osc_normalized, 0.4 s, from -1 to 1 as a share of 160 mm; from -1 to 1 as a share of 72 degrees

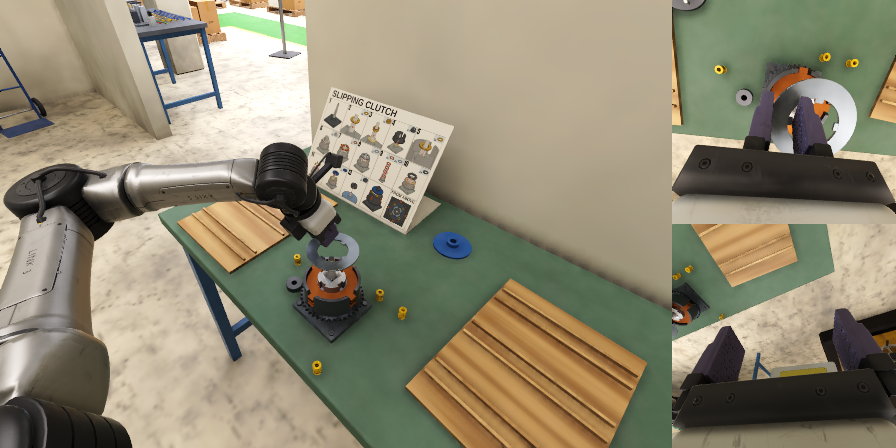R 533 1 436, 0 0 -100, 0 -100 0, 94. L 418 478 197, 42 10 -90, 24 -97 0, 23. Base. Camera 203 72 613, 39 65 -65, 86 -52 0

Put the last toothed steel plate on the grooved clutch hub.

[0.000, 0.000, 0.000, 0.000, 0.000, 0.000, -1.00, -0.010, 0.018, -0.287, 0.000, 0.000, 0.000, 0.71, 0.000, 0.000, 0.000]
